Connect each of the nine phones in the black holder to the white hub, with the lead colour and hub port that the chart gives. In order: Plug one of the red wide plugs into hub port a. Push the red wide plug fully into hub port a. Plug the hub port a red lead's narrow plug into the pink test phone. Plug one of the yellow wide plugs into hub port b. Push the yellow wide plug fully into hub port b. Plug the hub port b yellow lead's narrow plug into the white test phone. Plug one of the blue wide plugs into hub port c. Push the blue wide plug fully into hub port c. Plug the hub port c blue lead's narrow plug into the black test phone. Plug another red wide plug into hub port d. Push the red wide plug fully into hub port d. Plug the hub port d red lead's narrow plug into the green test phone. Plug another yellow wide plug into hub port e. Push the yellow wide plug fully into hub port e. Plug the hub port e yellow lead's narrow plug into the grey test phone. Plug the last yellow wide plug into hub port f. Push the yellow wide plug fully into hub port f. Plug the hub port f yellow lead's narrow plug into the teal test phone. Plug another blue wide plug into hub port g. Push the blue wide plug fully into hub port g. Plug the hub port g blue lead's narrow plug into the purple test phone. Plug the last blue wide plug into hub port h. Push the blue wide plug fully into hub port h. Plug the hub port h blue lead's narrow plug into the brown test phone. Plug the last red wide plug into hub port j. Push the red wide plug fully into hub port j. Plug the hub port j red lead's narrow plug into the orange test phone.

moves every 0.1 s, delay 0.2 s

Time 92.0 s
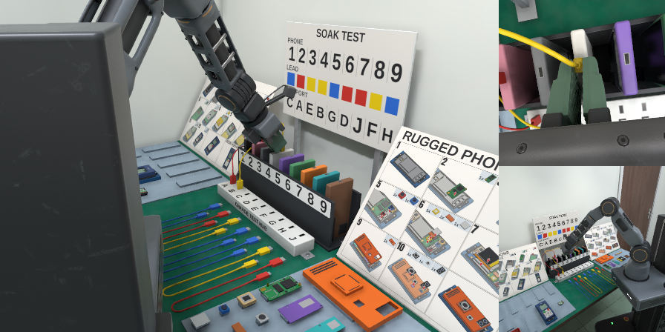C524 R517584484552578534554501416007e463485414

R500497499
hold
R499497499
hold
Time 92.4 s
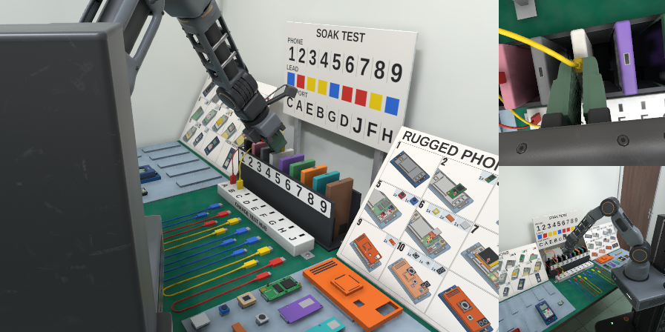C524 R517584484551580533554501416007e463484414

hold
R499503500
R499508500
R499509500
hold
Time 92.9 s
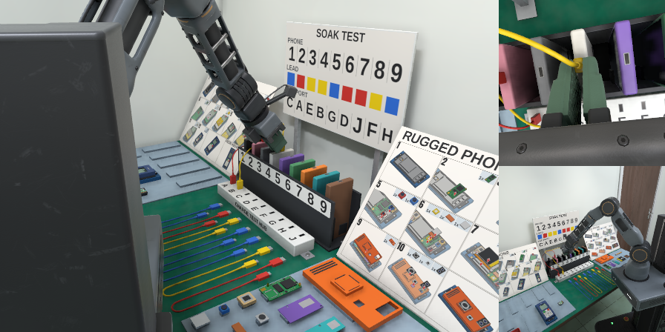C524 R517584484552579534554501416007e463485414

hold
R500505500
R500503500499500502511
R500502500
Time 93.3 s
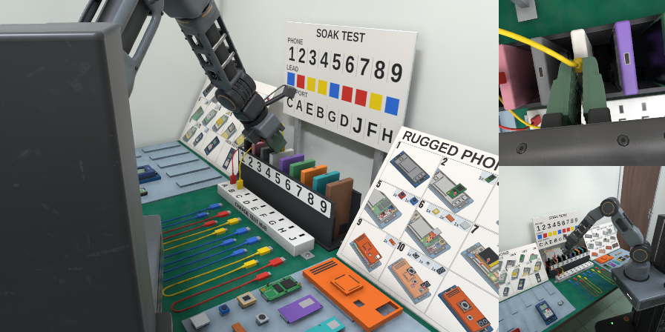C524 R517584484552578534554500416007e463485414

hold
hold
hold
hold
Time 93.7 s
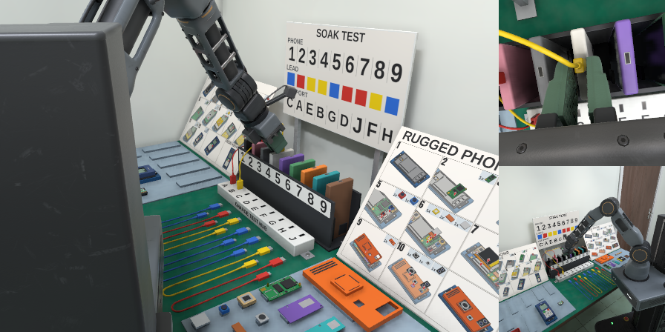C524 R517584484551579533554501416018e463485414

R499498499
R496488497
R491476494500500500520
R483464490
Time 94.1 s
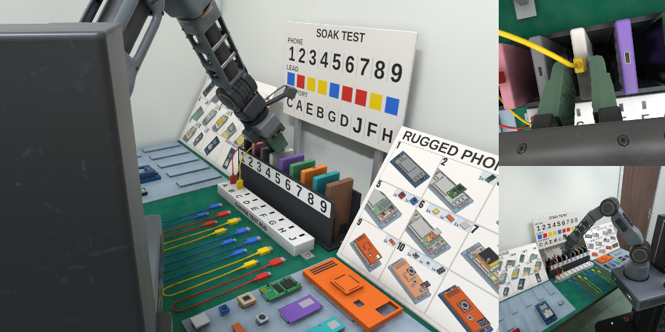C524 R516583483551579533553501416018e463484413

R477458487499499499500
R474458486497498499500
R475464486495496498500
R479473487492492496500
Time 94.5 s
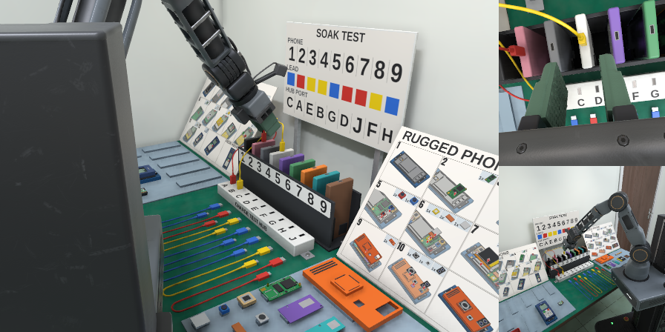C524 R507564477552579532555498417038e454475401

R483480488488489494500
R484485490486488494500
R485487491486487494500
R485488491486487493500
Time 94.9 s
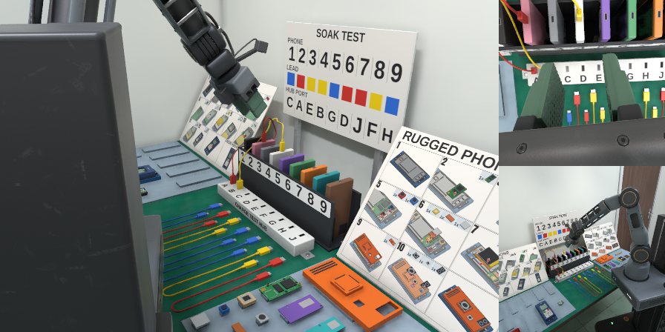C524 R500557473553580528565483426038e448470392

R485490490487487493500
R484492491487487494500
R484493491487487494500
R484494492487488493500
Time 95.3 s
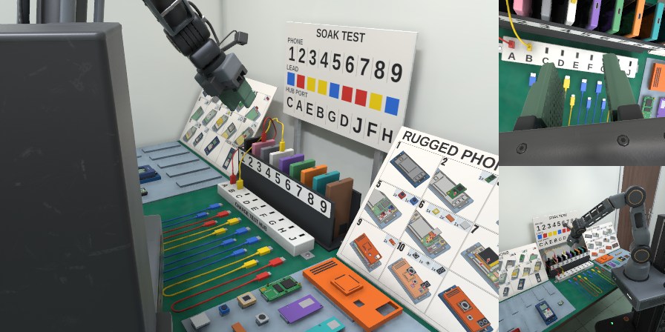C524 R493552468557579523576461448038e445469387

R484496492487487493500
R485498493487487493500
R485500492487487494500
R486501494487487494500
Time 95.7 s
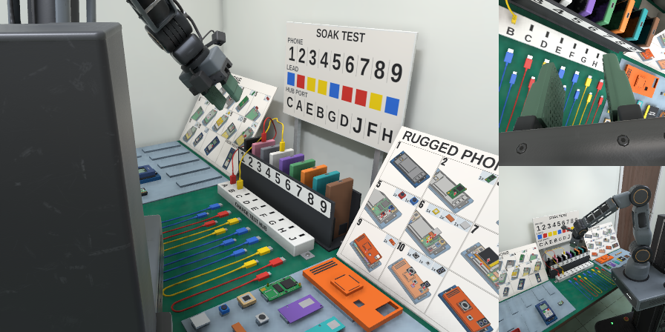C524 R487550465560577520579447469038e442468384

R487502495487487493500
R488505496487487493500
R489506497487487493500
R490507497487487494500
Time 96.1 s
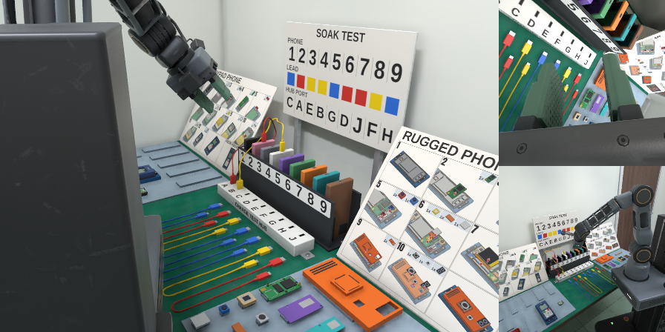C524 R481551463564574518576435495038e441468383

R491508498487487494500
R493510500487487493500
R494512501487487493500
R495514501488487493500
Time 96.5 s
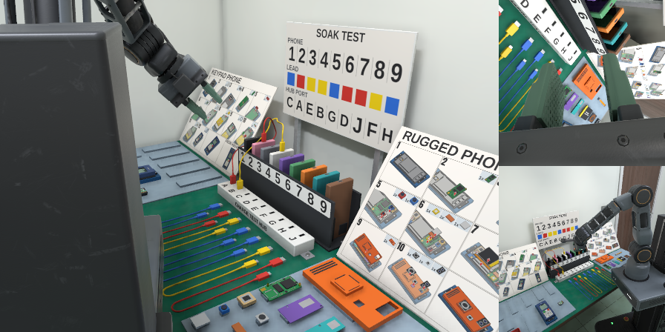C524 R478555462568571517568430522038e440468386

R496515502488487493500
R497517503488487493500
R498519505487487493500
R499520505487486493500
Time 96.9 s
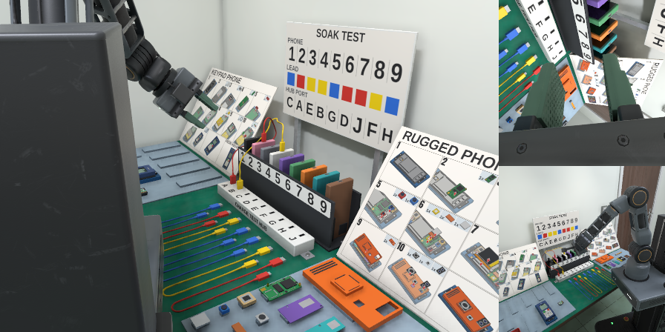C524 R476562463573566518551430549038e440470392

R500521506488486493500
R501523507488487493500
R502525508488487492500
R502525508488487492500
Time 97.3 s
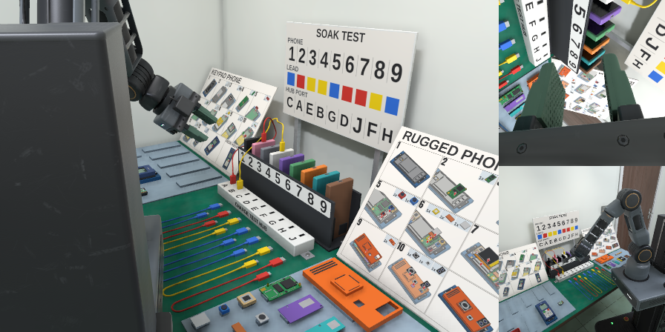C524 R476570465576562521535435568038e439473401

R502524507488486492500
R502523507488486492500
R502522507489487492500
R501522507489487492500
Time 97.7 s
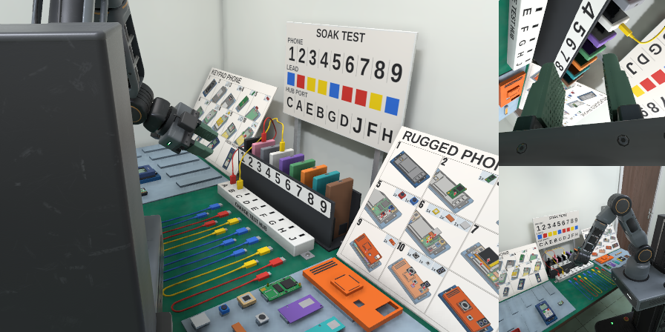C524 R477580468578557526512446583038e439479412

R501521507488487492500
R501521507488487492500
R502520507489486492500
R502520506489486491500
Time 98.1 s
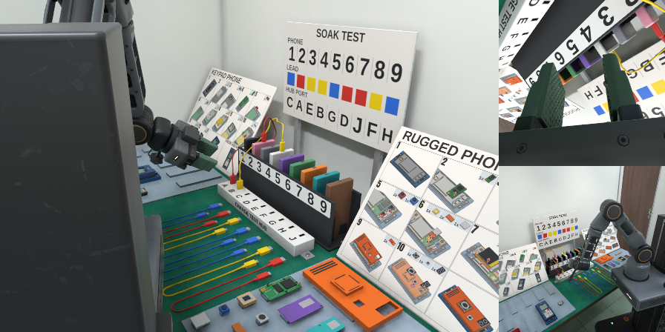C524 R477589471580552531490460591038e439486422

R501519506489487491500
R501518506489487491500
R501517505489487491500
R501517504489486491500
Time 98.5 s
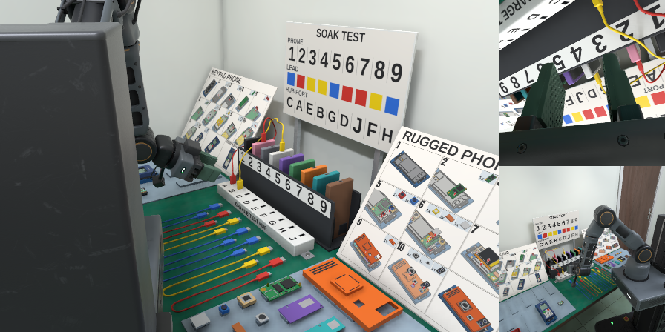C524 R478598474579546540465480592038e439493429

R501516504490487491500
R501512504492489492500
R500509503494492494500
hold
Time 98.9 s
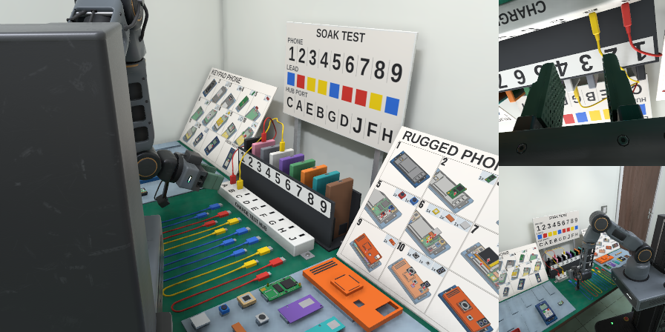C524 R478604476577543548448498585038e440500434

hold
hold
hold
R496520498498499504488
R493538497496499507500
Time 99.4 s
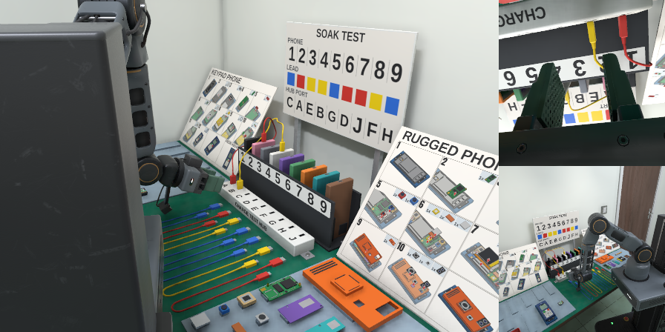C524 R478605476577542548447500585038e440501435

R494538498496499506500
R498524499
R500513499
R500507500
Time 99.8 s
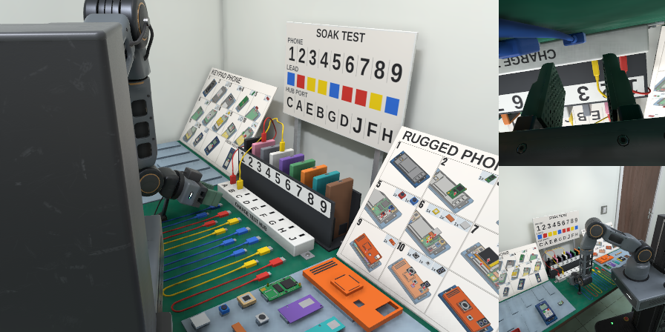C524 R476618475573550547445500584029e440510440

hold
R500503500
R500503500499500501474
hold
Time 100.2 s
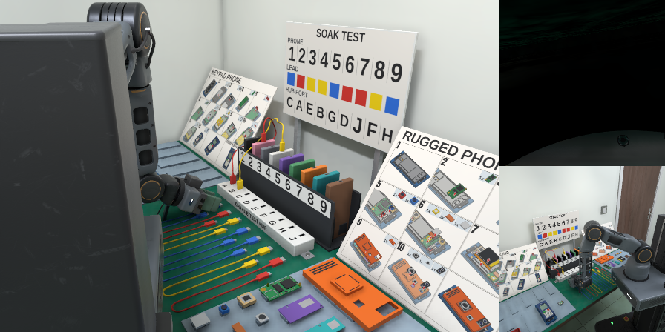C524 R476620475573549548445500584026e440511441

hold
hold
hold
hold
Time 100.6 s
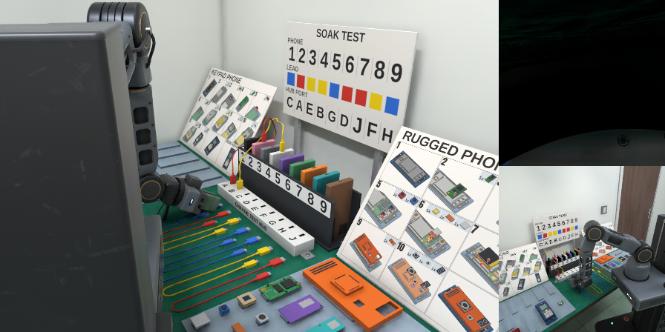C524 R476620475573549547446500584015e440511441

R499489501501504508500
R500475501501509514500
R501468501501511516500
R502470500501511516500
R502473501501512516500
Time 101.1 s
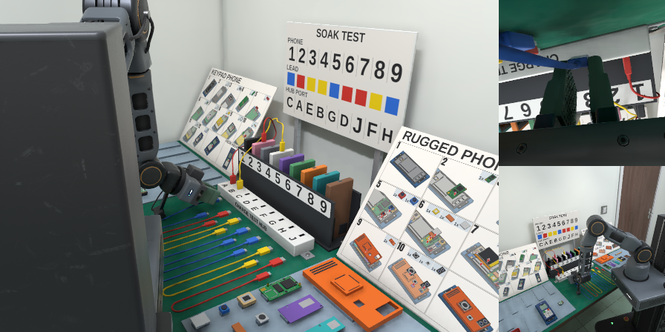C524 R476610475568562539457490590015e442500434

R503475500501512516500
R504478501502512516500
R505481501502512515500
R505484501502512515500
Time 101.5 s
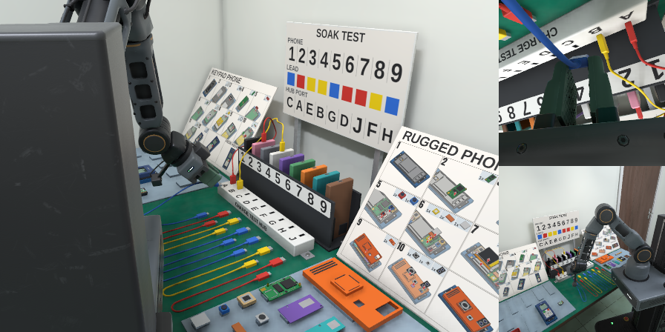C524 R477601475559575531474482595015e445488423

R506487500502512515500
R506489500503512515500
R507491500503512515500
R507493500503513514500
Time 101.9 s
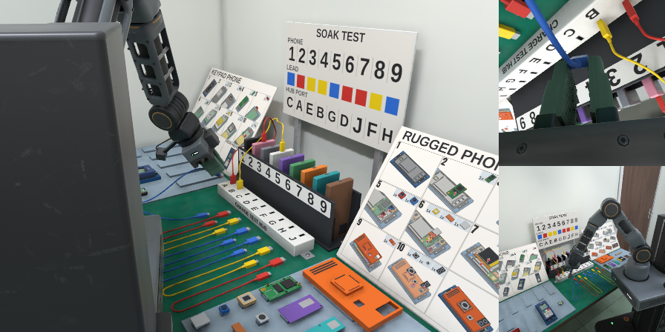C524 R480595476546585524496475597015e448483417

R508496500503513514500
R508498500504513514500
R508499500505512515500
R508500500505512514500
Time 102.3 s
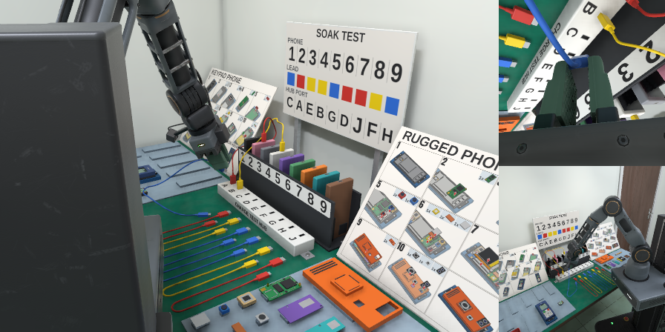C524 R483593476532592521519472594015e452481414

R509503500505513514500
R509505500506513514500
R509506500506512514500
R509507500506512514500
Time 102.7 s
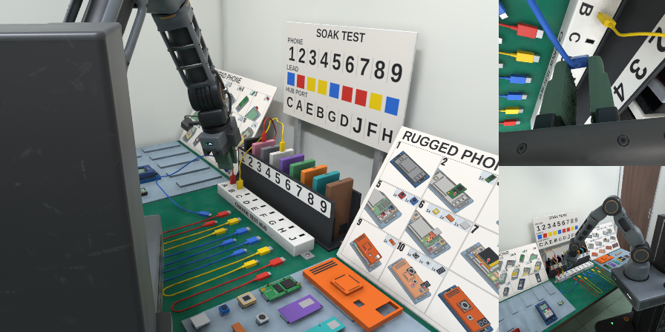C524 R486594476516596523542472586015e458482413

R509509500507512514500
R509509501508512514500
R509510500508512514500
R509511501507511514500
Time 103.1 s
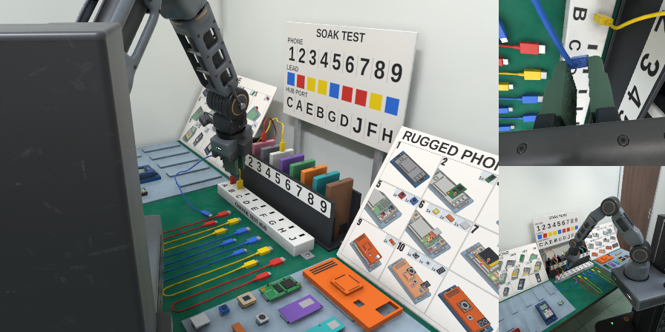C524 R491598476500595532564475573015e464484414

R509513501508511514500
R509513501508511514500
R509513501508510514500
R508513502506508511500
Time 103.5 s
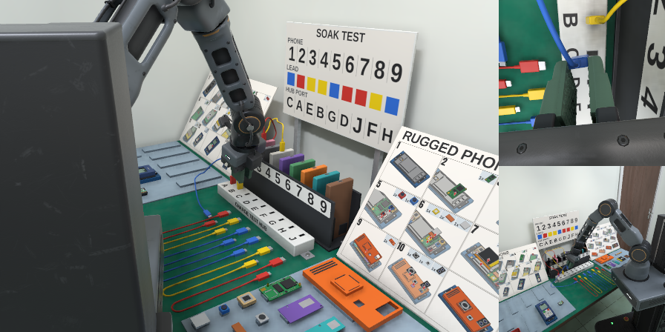C524 R494603476489590542577482561015e471489415

R506513502504505506500
R503508502
hold
hold
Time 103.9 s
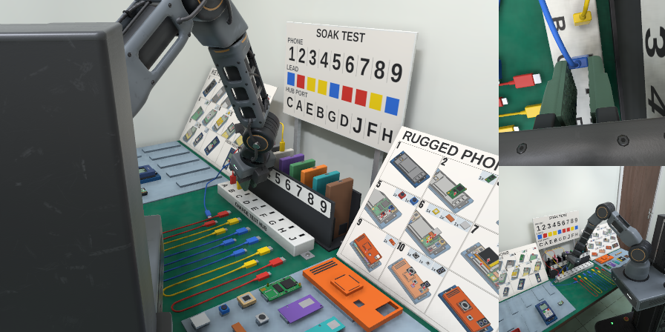C524 R497608477483586548583487554015e477494417

hold
R502505500
R504510501500500501500
R504510501
R502506500
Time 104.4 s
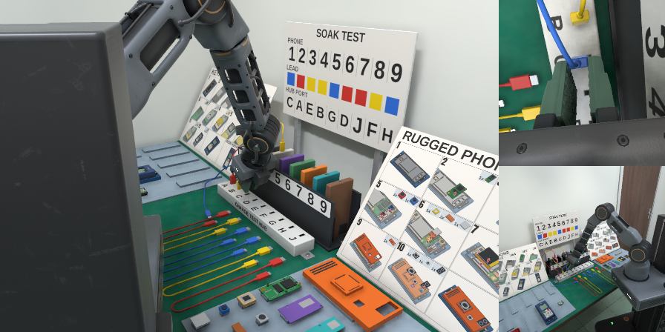C524 R498610478482586548583488554015e478496417

R499503500
R498503501
R499505500
R499506500
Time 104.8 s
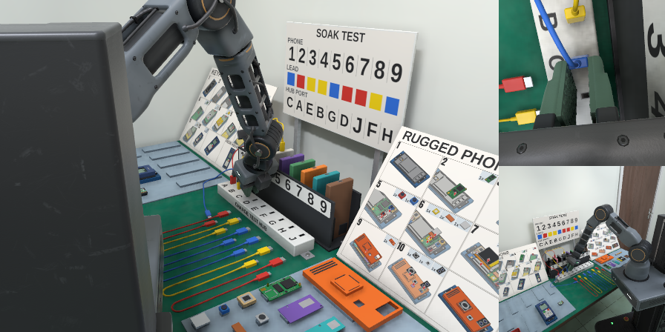C524 R498611478482586548584487553015e479497418

R499508500
R499509500
hold
hold
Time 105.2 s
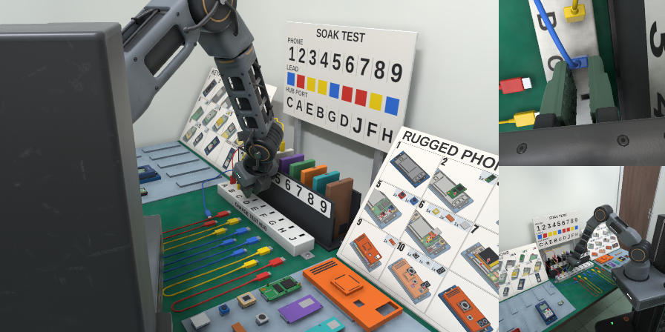C524 R498612478482585549584487553015e479498419

R498504500
R498502500498500499510
R498502500498500500508
R498502499499500500500
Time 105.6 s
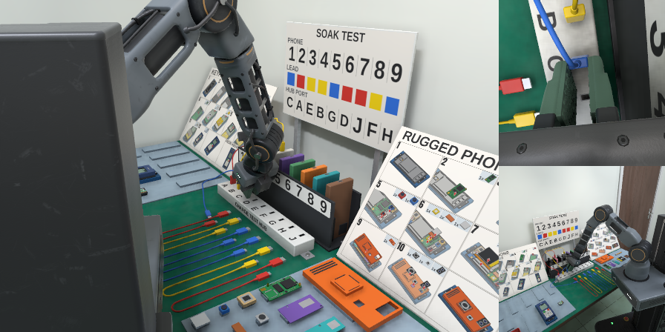C524 R498612478483586549584487553015e479497418

hold
R499501500
hold
R500498501
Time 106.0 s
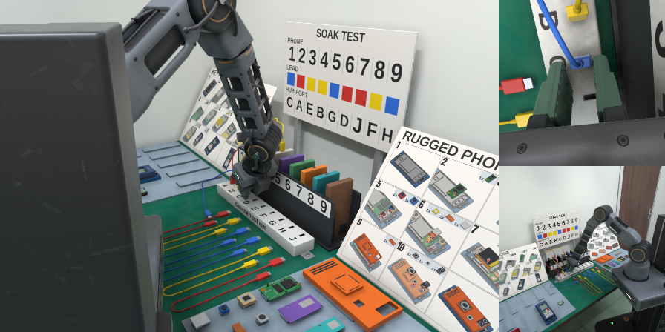C524 R498613478483586548584487553023e479498419

R496490506502500496500
R492482512504500493500
R491481513
R493487510501500498486
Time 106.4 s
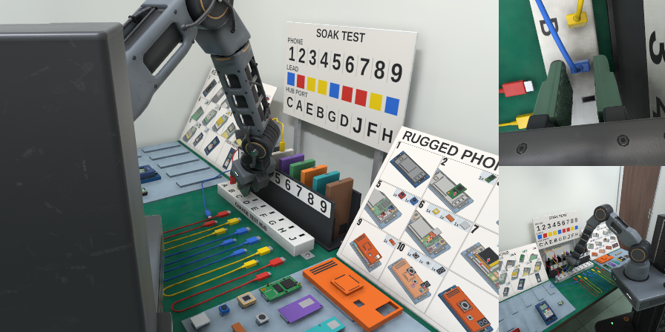C524 R496609480487585551583481553023e476495418

R497494506
R500499502
R502501501
R503502501
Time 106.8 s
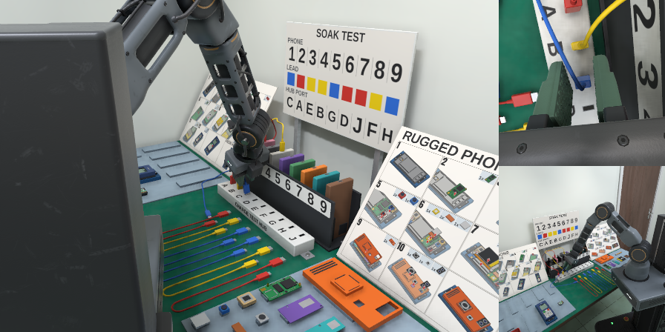C524 R494606483488585551582479553020e473493418

R502504501
R502507501
R501508501
R501511501500500500500
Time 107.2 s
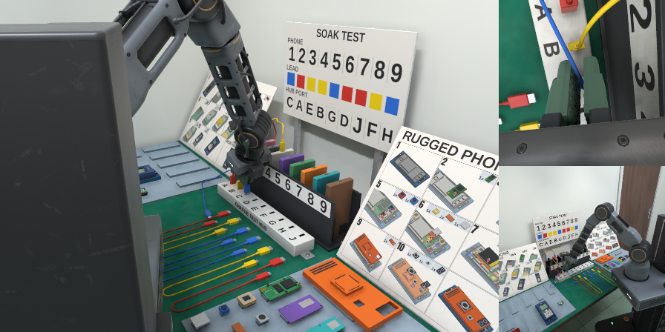C524 R495606483488585552583479553008e474494419

R501513502
R500511502
hold
R500511502
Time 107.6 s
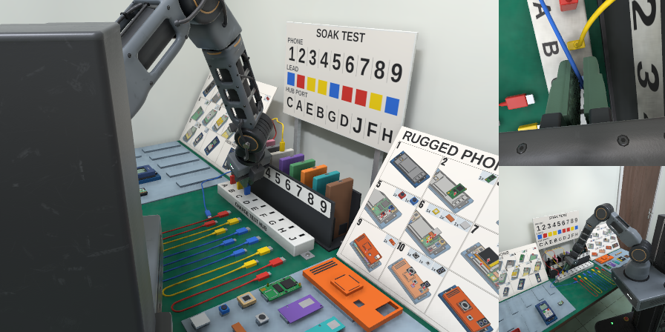C524 R495608483488585552583479552008e475495419

hold
hold
R499504502500500500521
R499497500
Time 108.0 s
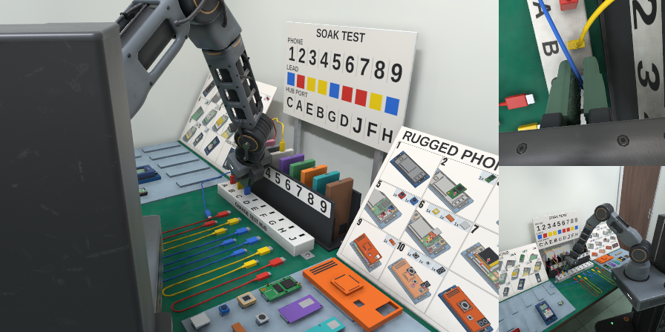C524 R495608483488585552583479553007e475495419

R499491495
R499486489500500501524
R496487487495501502500
R493491488490501504500
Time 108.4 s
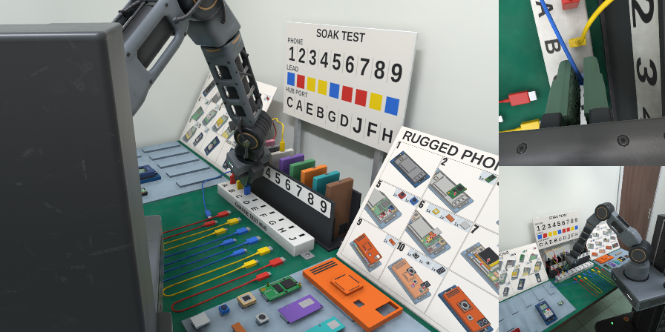C524 R495605481488585552583480552015e474492416

R490493489487502505500
R489493488485502506500
R488494488484501505500
R488495488483501504500
